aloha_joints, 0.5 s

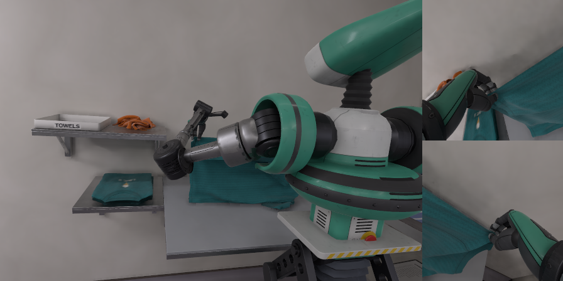R joints 47 54 -26 99 46 -67 24, 602 -333 1146, 28 1 -96, 96 0 28, 0, tips 15 48 121, 20 59 126, 3 57 125, -13 52 122, -28 54 109. L joints 49 50 -29 101 41 -69 29, 607 289 1147, 29 -1 -96, -96 0 -29, 0, tips 18 -45 121, 24 -60 126, 3 -58 125, -13 -52 122, -28 -55 109. Torso joints 356. Base. Camera -484 488 1354, 95 -23 -19, -22 -97 9
[0.847, 0.871, -0.506, 1.765, 0.708, -1.213, 0.507, 0.00, 0.018, -0.045, 0.121, 0.024, -0.060, 0.126, 0.003, -0.058, 0.125, -0.013, -0.052, 0.122, -0.028, -0.055, 0.109, 0.812, 0.946, -0.450, 1.728, 0.801, -1.177, 0.425, 0.00, 0.015, 0.048, 0.121, 0.020, 0.059, 0.126, 0.003, 0.057, 0.125, -0.013, 0.052, 0.122, -0.028, 0.054, 0.109, 0.356, 0.000, 0.000, 0.000]

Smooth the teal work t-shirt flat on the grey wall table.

[0.923, 0.738, -0.568, 1.525, 0.651, -1.110, 0.421, 0.00, 0.019, -0.068, 0.109, 0.020, -0.040, 0.118, 0.004, -0.049, 0.121, -0.013, -0.052, 0.122, -0.028, -0.055, 0.109, 0.906, 0.800, -0.522, 1.489, 0.735, -1.092, 0.333, 0.00, 0.019, 0.070, 0.109, 0.020, 0.040, 0.118, 0.004, 0.048, 0.121, -0.013, 0.052, 0.122, -0.027, 0.054, 0.109, 0.356, 0.000, 0.000, 0.000]
